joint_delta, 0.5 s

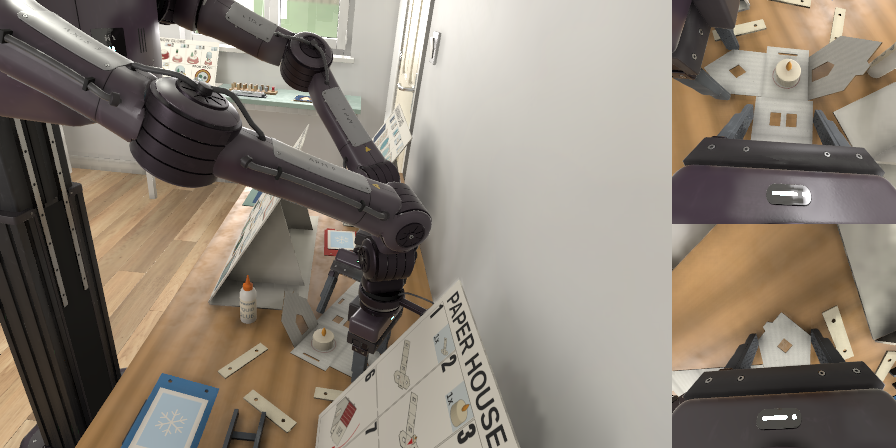R joints 65 2 -92 31 -66 -11 138, 573 -81 753, 0 0 -100, -35 -94 0, 76. L joints 71 13 -125 51 -25 43 -144, 510 17 756, -22 -60 -77, -94 35 0, 87. Torso joints 780. Base. Camera 567 -612 1280, -12 88 -46, 98 18 8

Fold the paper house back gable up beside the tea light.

R515546525600462473547495 L499499500499500499500495 B500500500
